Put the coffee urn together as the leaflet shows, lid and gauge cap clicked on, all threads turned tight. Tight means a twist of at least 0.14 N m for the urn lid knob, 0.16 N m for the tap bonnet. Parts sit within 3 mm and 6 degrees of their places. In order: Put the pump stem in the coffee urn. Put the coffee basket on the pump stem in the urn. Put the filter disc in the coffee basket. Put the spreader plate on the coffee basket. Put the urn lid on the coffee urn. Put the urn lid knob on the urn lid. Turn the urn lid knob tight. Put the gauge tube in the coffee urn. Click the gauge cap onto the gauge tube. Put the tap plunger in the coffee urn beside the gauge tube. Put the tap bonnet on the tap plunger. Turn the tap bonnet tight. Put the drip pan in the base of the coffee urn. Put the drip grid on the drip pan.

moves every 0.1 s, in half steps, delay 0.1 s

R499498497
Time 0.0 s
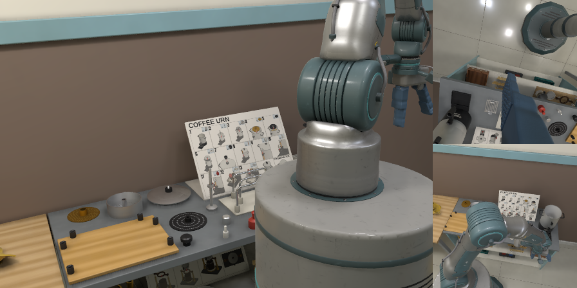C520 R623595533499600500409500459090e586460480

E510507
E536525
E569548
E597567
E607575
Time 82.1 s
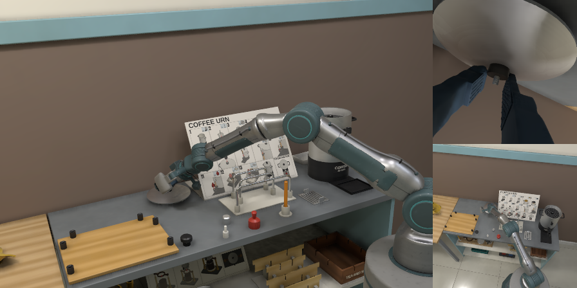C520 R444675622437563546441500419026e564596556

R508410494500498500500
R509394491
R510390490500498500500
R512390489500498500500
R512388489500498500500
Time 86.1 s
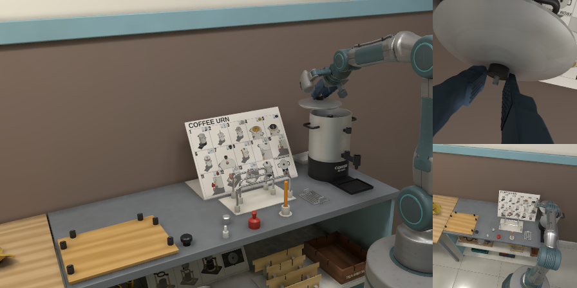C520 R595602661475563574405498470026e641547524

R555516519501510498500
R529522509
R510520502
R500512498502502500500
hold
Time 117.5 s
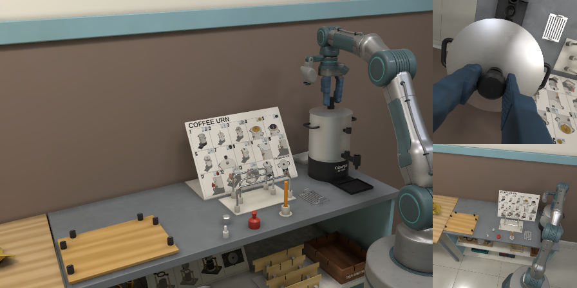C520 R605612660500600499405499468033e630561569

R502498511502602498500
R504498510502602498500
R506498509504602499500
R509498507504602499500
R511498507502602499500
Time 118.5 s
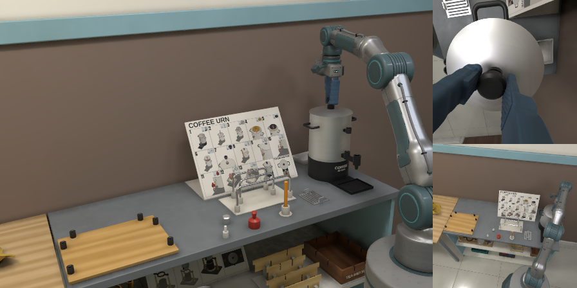C520 R610612665499600499513501599033e631564575

R513498492502600498500
R511498490502584499500
R508498491502564499500
R505498494500536497500
R501498496
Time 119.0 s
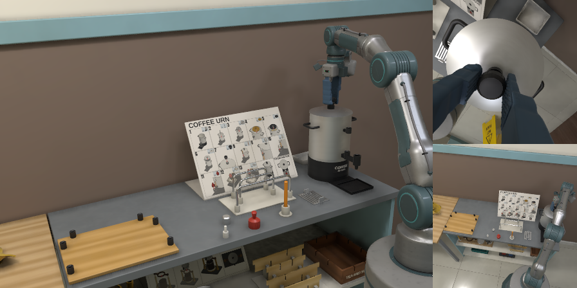C520 R612612664499600500571501570033e632563573

hold
R500498497501500499500
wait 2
R503496500501500499510
R504496501501494499500
R500496506501464499500
R495496509501432499500
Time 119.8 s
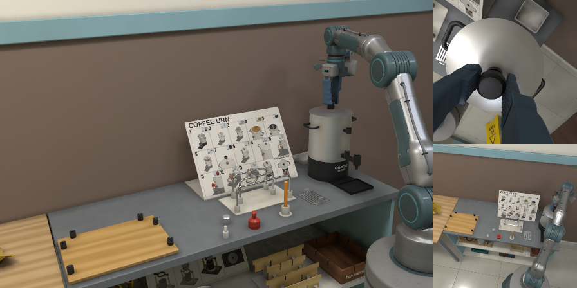C520 R612612664499600500569501572041e632563573

R485498505500408497500
R482496502499394498500
R480496499500390500500
R481498497500388500500
R482498489500388500500
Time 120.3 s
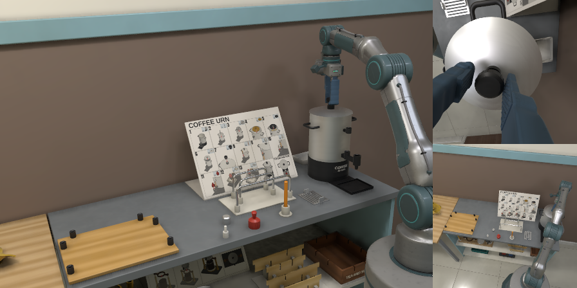C520 R608611666500600500474500597043e630565575

R483498487500390500500
R486498484500390500500
R488498483498388499500
R492496481497388500500
R496496479498390501500
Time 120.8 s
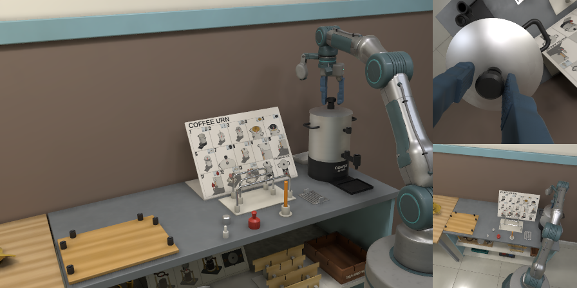C520 R604612663501600500406500535043e629563573

R501498479498390501500
R505498478500390500500
R507498481500390500500
R512496481498388499500
R514498485498388499500
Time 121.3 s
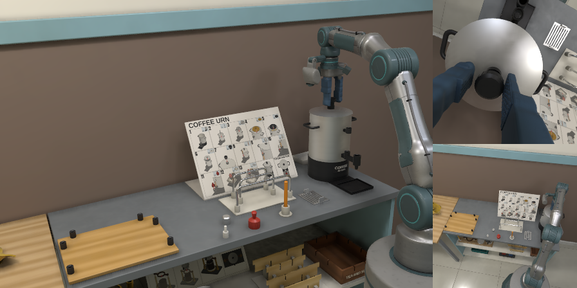C520 R606611658500600500430500428043e630560567

R517498489499390499500
R518496491499390498500
R519498495499388498500
R518498499500388498500
R518498503500392500500
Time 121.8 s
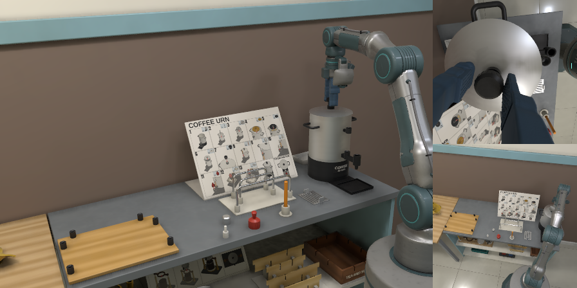C520 R610612656500600500528500404043e632558565

R515498504498408499500
R512498504498430499500
R503498502501460498500
R501496499
hold
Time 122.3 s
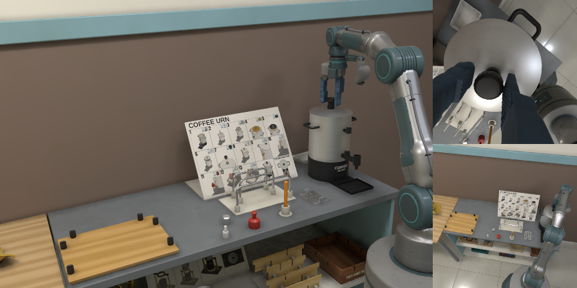C520 R613611658500600500573500432043e633559566

hold
R497498500500502500460
R494498500500506500460
R493498496500532500460
R493498490500562500465
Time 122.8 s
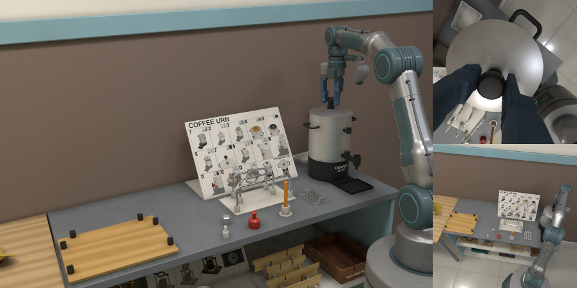C520 R612611658500600500570500428034e633559566

R488498490502584501500
R485498490502598501500
R485498494502602501500
R484498497502602502500
R484498500502602502500
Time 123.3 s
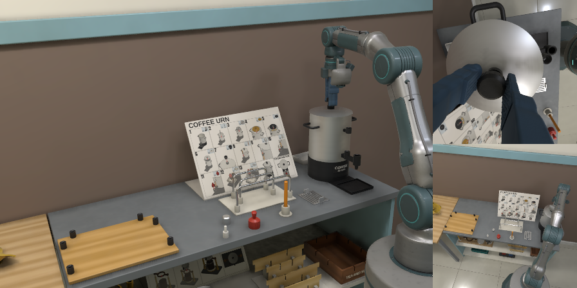C520 R609612657501600500492500400034e632559566

R486498503502602502500
R487498505503602501500
R488498508503602501500
R491498511504602502500
R495498511504602501500
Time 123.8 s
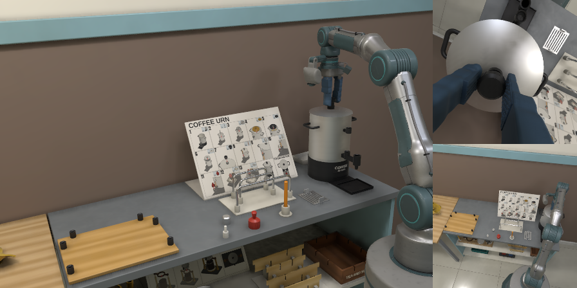C520 R605612659500600499409499458034e630561569

R497498512503602499500
R501498513502602499500
R504498512504602498500
R506498511504602499500
R510498509502602499500
